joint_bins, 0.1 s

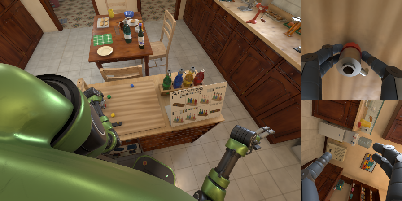R joints 9 -6 121 -34 -92 20, 514 -436 251, 64 -73 -24, 42 7 90, 80, tips 0 -49 146, 12 48 147, -12 48 147. L joints 57 6 90 13 -62 158, 353 612 37, -5 -4 -100, 78 62 -6, 33, tips 0 25 145, 12 -24 146, -12 -25 147. Torso joints 744. Base. Camera 94 32 885, 47 24 -85, 45 -89 0

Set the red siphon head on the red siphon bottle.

128 128 128 128 128 128 161 128 128 128 128 128 128 128 128 128 128 128 128 128 128 128 37 128 128 128 128 128 128 128 128 128 128 128 128 128
